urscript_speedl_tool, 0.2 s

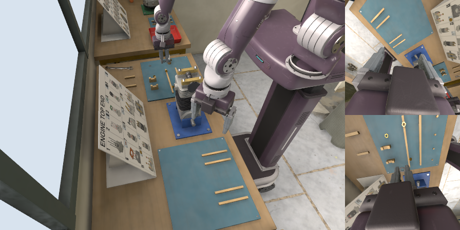R -55 624 920, -1 100 1, 98 1 21, 15. L 104 505 420, 0 100 0, -83 0 56, 94. Base. Camera 787, -2 75 66, 100 2 0

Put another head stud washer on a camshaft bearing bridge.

speedl(in_tool([-0.184, 0.016, -0.153, 0.00, 0.00, 0.00]), a=5) # right
rq_move(219) # right
speedl(in_tool([0.000, 0.000, 0.000, 0.00, 0.00, 0.00]), a=5) # left
rq_move(0) # left
set_base([0.000, 0.000, 0.00])
